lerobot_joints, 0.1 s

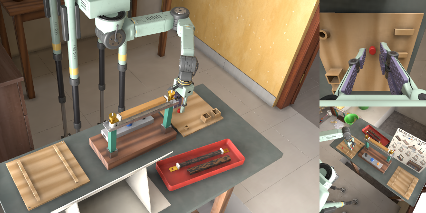R joints -88 93 90 124 87 88 53, 584 178 35, 0 0 -100, -100 -3 0, 30. Torso joints 620. Base. Camera 1525 -690 1166, -58 46 -67, 55 83 10
{"j1.pos": -88.4, "j2.pos": 93.3, "j3.pos": 90.2, "j4.pos": 124.0, "j5.pos": 87.3, "j6.pos": 88.0, "j7.pos": 52.6, "grip.pos": 25, "t1.pos": 620.5, "forward.pos": 0.0, "left.pos": 0.0, "turn_left.pos": 0.0}

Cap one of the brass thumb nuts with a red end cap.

{"j1.pos": -88.3, "j2.pos": 92.6, "j3.pos": 91.7, "j4.pos": 124.1, "j5.pos": 88.8, "j6.pos": 87.2, "j7.pos": 52.5, "grip.pos": 25, "t1.pos": 620.5, "forward.pos": -0.1, "left.pos": 0.1, "turn_left.pos": 0.0}
